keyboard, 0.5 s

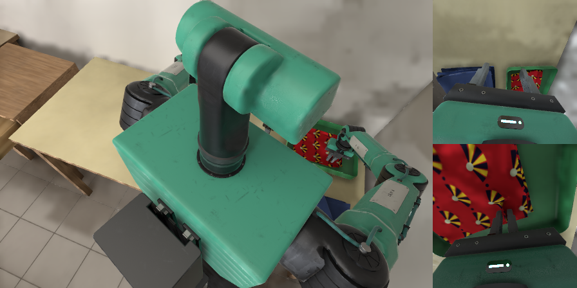R 594 984 571, 0 100 0, 88 0 -47, 12. L 251 776 591, 4 100 8, 50 -9 86, 70. Base. Camera 1006, 3 84 55, 100 -4 0

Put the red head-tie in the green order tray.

R> d2 f1 s1 z8
